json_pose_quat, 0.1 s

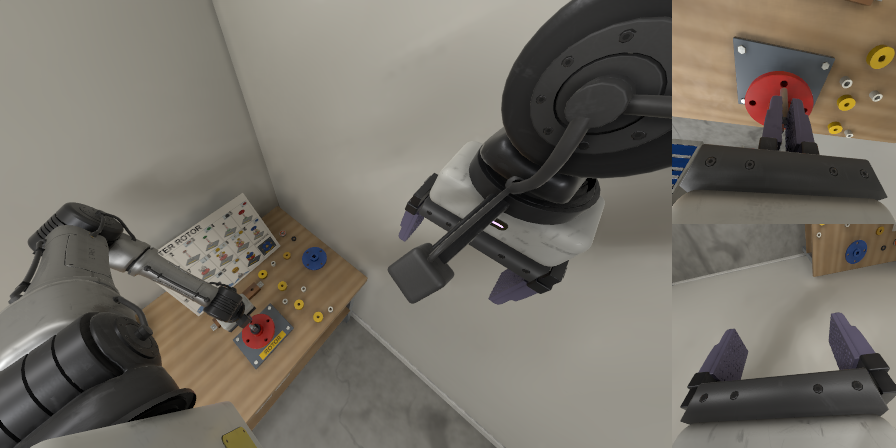R 379 27 742, 0 0 -100, 0 100 0, 94. L 132 382 153, 0 0 -100, 100 1 0, 9. Base. Camera 213 47 960, 41 37 -83, 67 -74 0
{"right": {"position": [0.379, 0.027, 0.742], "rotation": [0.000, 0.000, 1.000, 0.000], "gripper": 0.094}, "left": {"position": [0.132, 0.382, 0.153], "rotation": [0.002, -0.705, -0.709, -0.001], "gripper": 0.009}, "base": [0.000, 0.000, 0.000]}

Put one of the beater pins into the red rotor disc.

{"left": {"position": [0.133, 0.383, 0.148], "rotation": [0.002, -0.705, -0.709, 0.000], "gripper": 0.006}}
